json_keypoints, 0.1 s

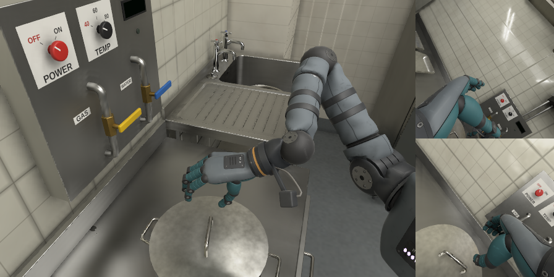R 424 -300 318, 24 -27 -93, 86 -38 34, 60, tips 15 10 125, 21 85 125, 4 85 125, -12 85 122, -28 87 109. L 304 57 586, 13 -98 17, -99 -14 -3, 96, tips 15 12 123, 21 -106 124, 4 -106 125, -13 -107 122, -28 -104 102. Camera 603 98 794, -34 -74 -59, -91 42 0
{"right": {"points": [394.3, -267.8, 429.8, 389.3, -284.8, 304.6, 458.1, -315.5, 331.5], "thumb": [15.3, 9.6, 124.7], "index": [20.7, 84.6, 125.2], "middle": [3.9, 84.6, 125.4], "ring": [-12.2, 85.2, 121.6], "little": [-27.8, 87.0, 109.2]}, "left": {"points": [288.1, 173.8, 565.2, 246.4, 48.6, 584.0, 361.3, 64.6, 587.2], "thumb": [15.0, 12.0, 123.1], "index": [21.1, -105.6, 124.2], "middle": [4.0, -106.2, 125.3], "ring": [-12.6, -106.9, 121.5], "little": [-28.2, -104.4, 102.2]}}

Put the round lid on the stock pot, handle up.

{"done": true}
